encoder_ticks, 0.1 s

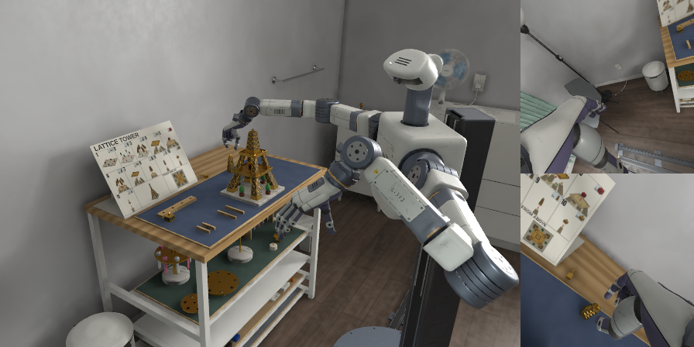R joints 83 67 -83 59 71 -57 29, 628 -638 144, -1 1 -100, 85 -53 -1, 19, tips 15 23 124, 15 71 125, 6 44 74, -10 40 66, -21 39 60. L joints 19 81 16 131 82 -94 39, 406 363 299, 0 0 -100, -100 0 0, 96, tips 15 12 123, 21 -106 124, 4 -106 125, -13 -107 122, -28 -104 102. Torso joints 658. Base. Camera 530 1212 806, -2 -92 -40, -100 1 1
2998,2813,1103,2722,2852,1405,2380,19,15,23,124,15,71,125,6,44,74,-10,40,66,-21,39,60,2265,2972,2230,3543,2985,979,2487,96,15,12,123,21,-106,124,4,-106,125,-13,-107,122,-28,-104,102,658,0,0,2048

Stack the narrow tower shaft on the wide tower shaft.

2979,2781,1092,2676,2800,1409,2482,19,15,23,125,15,71,126,6,44,75,-10,40,66,-21,39,59,2265,2972,2231,3543,2985,978,2487,96,15,12,123,21,-106,124,4,-106,125,-13,-107,122,-28,-104,102,658,0,0,2048
